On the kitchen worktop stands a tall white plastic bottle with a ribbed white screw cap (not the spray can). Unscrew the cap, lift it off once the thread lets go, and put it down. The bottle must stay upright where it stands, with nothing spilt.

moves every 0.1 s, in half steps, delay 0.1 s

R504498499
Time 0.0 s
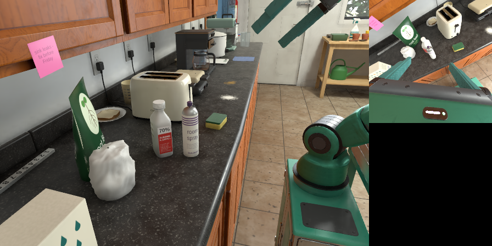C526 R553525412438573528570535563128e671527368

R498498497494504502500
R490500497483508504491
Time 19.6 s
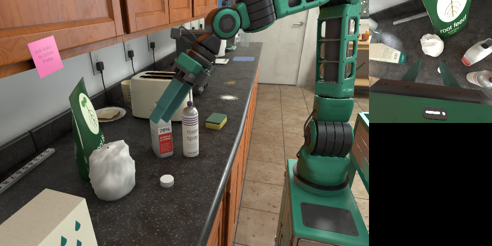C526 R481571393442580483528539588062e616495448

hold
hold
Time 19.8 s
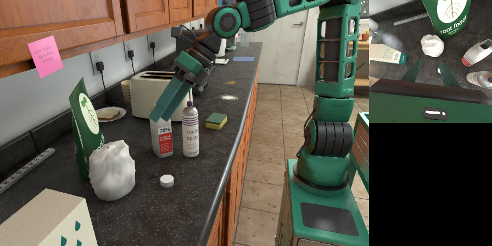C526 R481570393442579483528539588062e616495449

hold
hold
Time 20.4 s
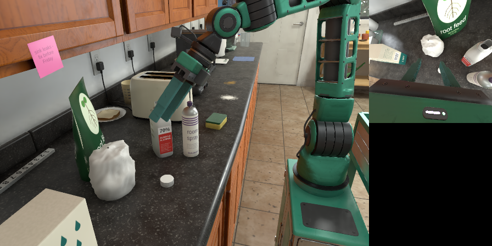C526 R481570393442579483528539588062e616495449

hold
hold
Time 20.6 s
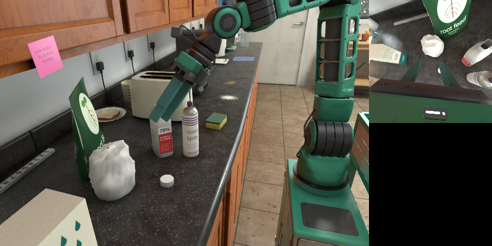C526 R481570393442579483528539588062e616495449

done
